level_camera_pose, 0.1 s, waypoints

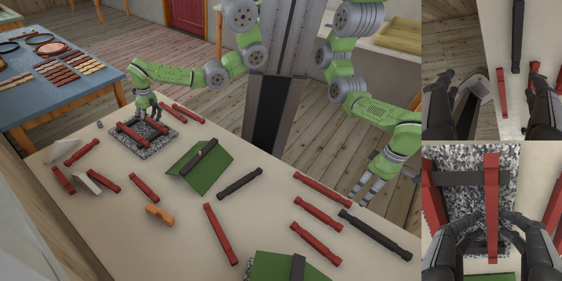R -280 700 854, -1 100 0, 64 0 77, 32, tips 18 -24 147, 18 24 147, -18 24 147, -18 -24 147. L 518 646 448, -1 100 0, -77 0 -63, 126, tips 18 74 147, 18 -74 147, -18 -74 147, -18 74 147. Base. Camera 756, 0 70 72, 100 0 0
R430675464499600500564500577032t500500500i500500500m500500500r500500500 L630662362499600500423500437126t500500500i500500500m500500500r500500500 B500500500

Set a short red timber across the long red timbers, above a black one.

R427671462499600501571500570037t500497500i500503500m500503500r500497500
